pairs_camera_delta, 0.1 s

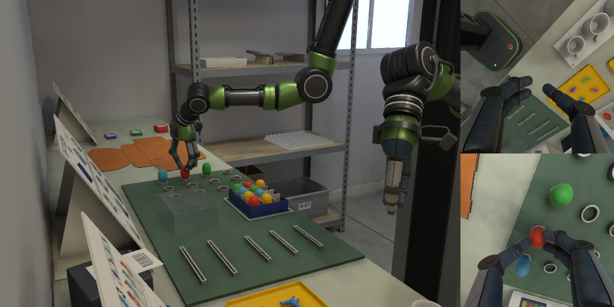R -149 39 1362, 2 96 27, 81 14 -56, 16, tips 0 -18 145, 12 16 146, -12 15 146. L 284 83 731, 2 96 28, -45 25 -86, 16, tips 0 17 146, 12 -16 146, -12 -16 146. Base. Camera 1266, -2 -96 -27

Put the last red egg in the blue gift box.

R: position x=+1 y=-30 z=-10 rotation rx=+0.0 ry=-0.5 rz=-0.2 grip=-15 thumb thumb_x=+0 thumb_y=+8 thumb_z=-3 index index_x=+0 index_y=-7 index_z=-2 middle middle_x=+0 middle_y=-7 middle_z=-2 | L: position x=+0 y=+0 z=+0 rotation rx=+0.1 ry=+0.0 rz=+0.0 grip=-1 thumb thumb_x=+0 thumb_y=+0 thumb_z=+0 index index_x=+0 index_y=+0 index_z=+0 middle middle_x=+0 middle_y=+0 middle_z=+0 | base forward=+0 left=+0 turn_left=+0.0
